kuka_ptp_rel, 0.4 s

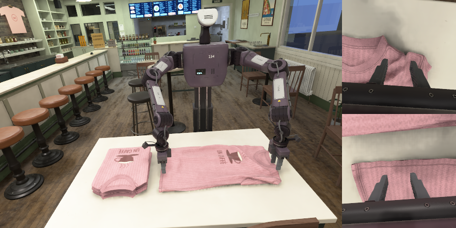R joints 83 23 -123 50 -57 16 30, 601 -265 60, 0 0 -100, -100 -7 0, 44. L joints 84 31 -123 55 -56 15 34, 585 316 61, 0 0 -100, 100 6 0, 44. Torso joints 833. Base. Camera 1416 -132 752, -90 -8 -42, -6 100 -7

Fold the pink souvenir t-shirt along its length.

R: PTP_REL {A1 -3.98, A2 -3.52, A3 -1.17, A4 -8.33, A5 1.83, A6 3.36, A7 -2.29}
L: PTP_REL {A1 -3.54, A2 -2.75, A3 -0.17, A4 -4.87, A5 1.86, A6 0.89, A7 -0.57}
